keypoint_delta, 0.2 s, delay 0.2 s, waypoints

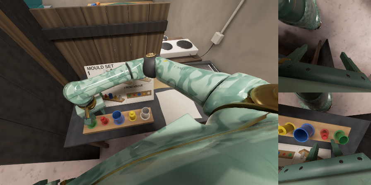R -217 478 188, -1 100 0, -85 -1 -53, 41. L -345 562 -117, 0 100 0, -89 0 -46, 110. Base. Head -28 55. Camera 627, 0 82 57, 100 0 0

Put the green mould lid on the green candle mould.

R500500500496501497503501503 L500500500501499500500500501 B498462480
